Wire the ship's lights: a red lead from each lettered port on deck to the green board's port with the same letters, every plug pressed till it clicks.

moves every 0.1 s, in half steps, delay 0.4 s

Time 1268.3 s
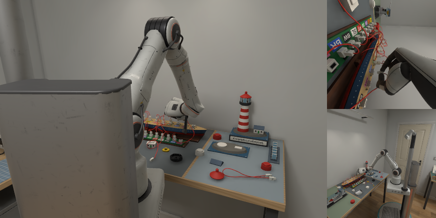C517 R519609566529556578412484545000t524553654i526580656m509564588r486562579l468560572e499493447

R500512498506504502500
R500510498506502500500
R498506498504502500500
R498506500
R498504498i503487493
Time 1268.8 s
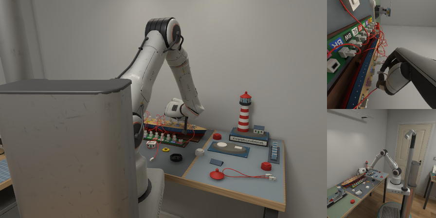C517 R519610566530555578413483545000t524553654i526580657m509564589r485561579l468560572e499494448

R500502494i502488493
hold
R500502500t503514493i503486492r500500501
R500502502t503513494i503487493
Rt503515493i503485492
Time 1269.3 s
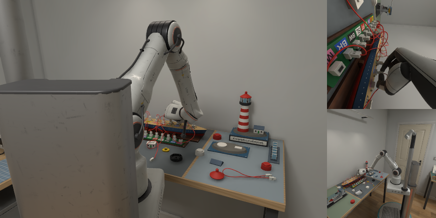C517 R519612566531552579413481546000t523553654i526580657m509564589r485561579l468560572e500496449

R500504498t503518491i502482490
Rt503520489i503480488
R496508496t504523488i500479487
Rt507525486i496478486
Ri502477485
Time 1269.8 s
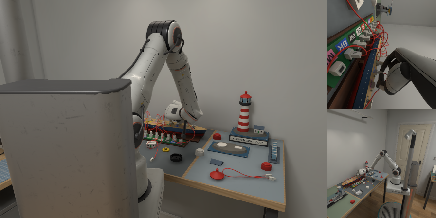C517 R519612566531552579413481546000t524553654i527580657m509564589r485561579l469560572e500496449

Rt509526486
Ri504476485
R500496498
R500494498t508524487i504478486r500500499
R500492498t508522488i504480488
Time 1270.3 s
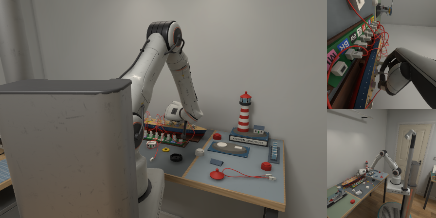C517 R519613566531553579413481546000t519554654i527579656m509564589r485561579l469560572e500496449

R500492498t507518491i503483491m500501498r500501498l500501499
Rt506513494i501487494
Rt505512495i502488494m500500499
Rt505513494m500499501l501499501
Rr500500501
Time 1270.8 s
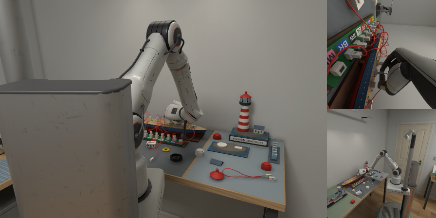C517 R519612566531553579413481546000t520553654i527579656m509564589r485561579l469560572e500496449

hold
R498498498
hold
R498500496
R498500496
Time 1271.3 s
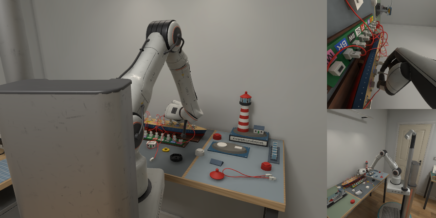C517 R519612566531553579413481546000t522553654i526579657m509564588r486562578l468560571e500496449

R498500498
hold
R500502498
R500502498
R500502498
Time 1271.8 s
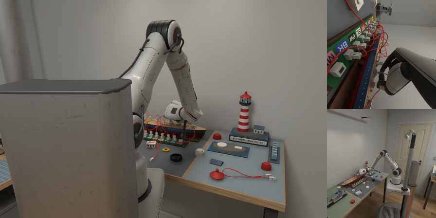C517 R518612566531553579413481546000t522553654i526579657m509564588r486562579l468560572e499496449

R500502498t504514494i503486492m500500501
Rt504517492i503484490
R500502498t505519491i504481489
Rt505522489i504479487
Rt506524487i505477485
Rt506526485i505475483
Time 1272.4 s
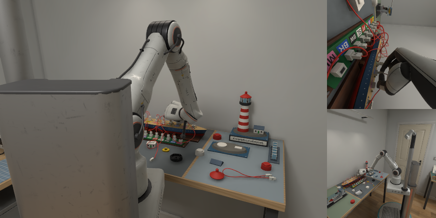C517 R518613566531552579413481546000t522553654i526580657m509564588r486562579l468560572e500496449

hold
R500500498
R502500498i505475484
hold
hold
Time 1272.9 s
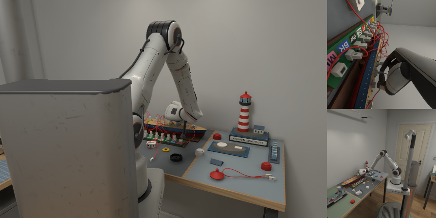C517 R518613566531552579413481546000t522553654i527579657m509564589r486562579l468560572e500496449

R502502498
R500504498
R500504498
R500506496
hold
